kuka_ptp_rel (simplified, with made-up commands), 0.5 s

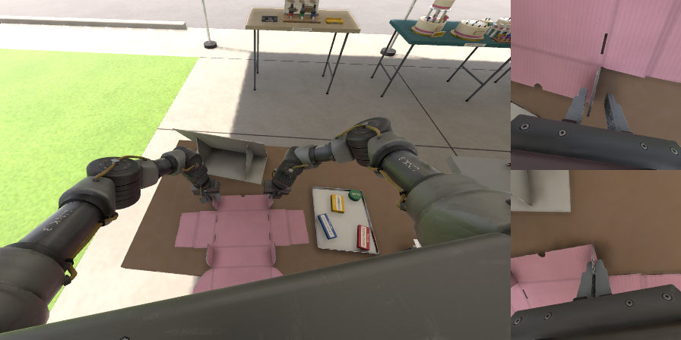R joints 69 20 -120 78 -37 -14 -26, 518 -155 838, 14 17 -98, -12 -97 -19, 2. L joints 65 6 -110 46 -52 6 -56, 554 106 833, -6 -18 -98, 16 97 -18, 31. Torso joints 930. Base. Head -10 54. Camera 123 -11 1616, 58 -10 -81, -17 -98 0

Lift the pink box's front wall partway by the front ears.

R: PTP_REL {A1 -5.23, A2 1.32, A3 -13.21, A4 16.78, A5 37.76, A6 -42.44, A7 -20.20}
R: GRIP(0.0)
L: PTP_REL {A1 2.19, A2 0.00, A3 -1.48, A4 4.86, A5 -7.08, A6 1.65, A7 -0.84}
L: GRIP(12.4)
SET_torso({t1 -1.4})
